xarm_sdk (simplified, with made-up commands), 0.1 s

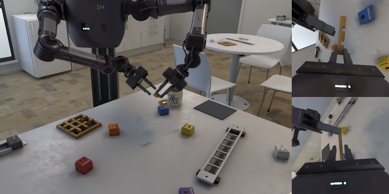R 292 282 143, 51 72 -46, 37 -67 -64, 26. L 354 320 154, 4 -66 -75, 23 73 -64, 19. Base. Camera 1435 242 640, -91 1 -42, 1 100 1
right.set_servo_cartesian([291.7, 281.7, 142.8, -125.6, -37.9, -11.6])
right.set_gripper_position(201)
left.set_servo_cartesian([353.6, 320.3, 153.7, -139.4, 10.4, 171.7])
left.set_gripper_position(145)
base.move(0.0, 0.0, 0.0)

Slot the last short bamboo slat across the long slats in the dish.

right.set_servo_cartesian([296.7, 286.7, 139.0, -125.6, -38.3, -12.1])
left.set_servo_cartesian([353.7, 320.2, 153.8, -139.4, 10.3, 171.7])
left.set_gripper_position(0)
